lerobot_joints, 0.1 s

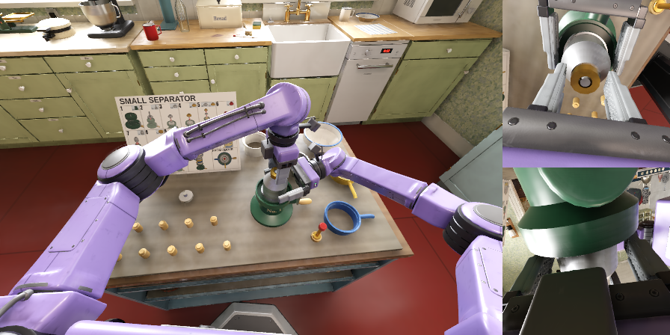R joints 76 42 83 80 146 86 -131, 478 -46 152, -39 91 -12, -92 -40 0, 94. L joints 86 7 107 83 -47 -134 -127, 479 -47 214, 0 0 -100, -95 -33 0, 50. Torso joints 659. Base. Camera 127 5 641, 65 4 -76, 6 -100 0
{"right_j1.pos": 75.8, "right_j2.pos": 41.6, "right_j3.pos": 83.3, "right_j4.pos": 79.6, "right_j5.pos": 145.5, "right_j6.pos": 85.8, "right_j7.pos": -131.4, "right_grip.pos": 100, "left_j1.pos": 85.8, "left_j2.pos": 7.5, "left_j3.pos": 107.5, "left_j4.pos": 82.9, "left_j5.pos": -46.5, "left_j6.pos": -134.4, "left_j7.pos": -127.1, "left_grip.pos": 53, "t1.pos": 658.8, "forward.pos": 0.0, "left.pos": 0.0, "turn_left.pos": 0.0}

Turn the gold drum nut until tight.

{"right_j1.pos": 75.8, "right_j2.pos": 41.6, "right_j3.pos": 83.3, "right_j4.pos": 79.7, "right_j5.pos": 145.5, "right_j6.pos": 85.8, "right_j7.pos": -131.3, "right_grip.pos": 100, "left_j1.pos": 86.7, "left_j2.pos": 7.7, "left_j3.pos": 106.5, "left_j4.pos": 82.9, "left_j5.pos": -46.4, "left_j6.pos": -133.2, "left_j7.pos": -122.9, "left_grip.pos": 53, "t1.pos": 658.2, "forward.pos": 0.0, "left.pos": 0.0, "turn_left.pos": 0.0}
